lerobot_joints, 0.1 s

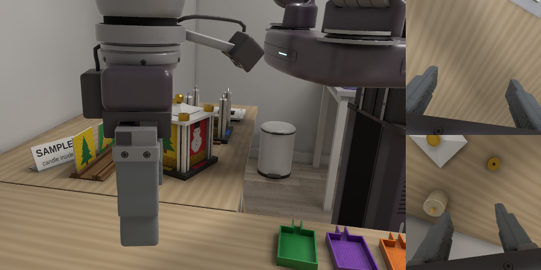R joints 29 58 5 77 11 36 -60, 518 -416 104, 12 6 -99, -39 92 1, 58. L joints 43 55 -12 98 0 38 -43, 398 503 155, 0 0 -100, 0 100 0, 94. Torso joints 766. Base. Camera 372 800 314, -8 -94 -32, -100 8 3
{"right_j1.pos": 29.2, "right_j2.pos": 58.4, "right_j3.pos": 5.0, "right_j4.pos": 76.7, "right_j5.pos": 10.5, "right_j6.pos": 36.0, "right_j7.pos": -60.3, "right_grip.pos": 62, "left_j1.pos": 43.1, "left_j2.pos": 55.5, "left_j3.pos": -12.0, "left_j4.pos": 98.4, "left_j5.pos": 0.1, "left_j6.pos": 38.2, "left_j7.pos": -43.2, "left_grip.pos": 100, "t1.pos": 765.8, "forward.pos": 0.0, "left.pos": 0.0, "turn_left.pos": 0.0}

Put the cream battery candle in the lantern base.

{"right_j1.pos": 31.4, "right_j2.pos": 66.9, "right_j3.pos": 1.7, "right_j4.pos": 65.7, "right_j5.pos": 7.9, "right_j6.pos": 38.6, "right_j7.pos": -38.6, "right_grip.pos": 62, "left_j1.pos": 43.1, "left_j2.pos": 55.5, "left_j3.pos": -12.0, "left_j4.pos": 98.3, "left_j5.pos": 0.1, "left_j6.pos": 38.2, "left_j7.pos": -43.1, "left_grip.pos": 100, "t1.pos": 765.8, "forward.pos": 0.0, "left.pos": 0.0, "turn_left.pos": 0.0}
